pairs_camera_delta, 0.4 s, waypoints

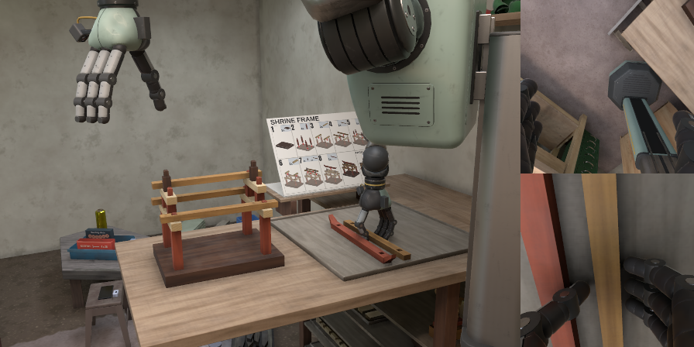R 339 183 1430, 4 97 24, 93 -12 35, 33, tips 0 -26 145, 23 25 147, 0 25 147, -23 25 146. L -208 -105 755, 3 97 24, 48 -23 85, 126, tips 0 76 145, 23 -74 147, 0 -74 147, -23 -74 147. Base. Camera 559, -3 -97 -24

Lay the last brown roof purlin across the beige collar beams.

R: position x=-1 y=+0 z=+0 rotation rx=+0.1 ry=+0.0 rz=+0.2 grip=-11 thumb thumb_x=+0 thumb_y=+7 thumb_z=+0 index index_x=+0 index_y=-7 index_z=+0 middle middle_x=+0 middle_y=-6 middle_z=-1 ring ring_x=+0 ring_y=-7 ring_z=+0 | L: position x=+1 y=+0 z=+0 | base forward=+0 left=+0 turn_left=+0.0
